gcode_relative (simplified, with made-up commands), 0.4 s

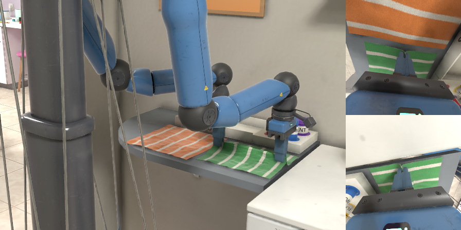R 438 -334 33, 3 0 -100, -100 1 -3, 3. L 440 -119 33, 4 1 -100, 100 -2 4, 3. Base. Camera -838 -843 569, 78 55 -29, 58 -81 1

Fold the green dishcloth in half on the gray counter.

T1 G91 G1 X32.6 Y-0.9 Z86.2 A-0.2 B-8.6 C0.4 S4.6
T2 G91 G1 X30.5 Y-1.1 Z86.9 A-0.3 B-8.5 C0.4 S5.1
